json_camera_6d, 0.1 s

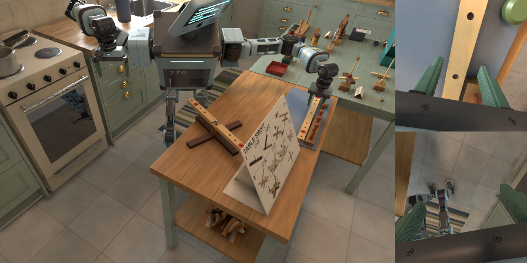R -374 -257 1163, -3 75 67, -100 2 -6, 110. L 639 -144 1422, -2 74 67, 86 35 -37, 52. Base. Camera 1661, 3 -75 -67
{"right": {"position": [-0.374, -0.257, 1.163], "rotation": [0.055, 0.666, -0.744, -0.998, 0.015, -0.061], "gripper": 0.110}, "left": {"position": [0.639, -0.144, 1.422], "rotation": [0.504, -0.573, 0.647, 0.864, 0.347, -0.366], "gripper": 0.052}, "base": [0.000, 0.000, 0.000]}

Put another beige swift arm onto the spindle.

{"right": {"position": [-0.374, -0.257, 1.163], "rotation": [0.055, 0.666, -0.744, -0.998, 0.015, -0.061], "gripper": 0.110}, "left": {"position": [0.637, -0.131, 1.435], "rotation": [0.504, -0.572, 0.647, 0.863, 0.347, -0.366], "gripper": 0.052}, "base": [0.000, 0.000, 0.000]}
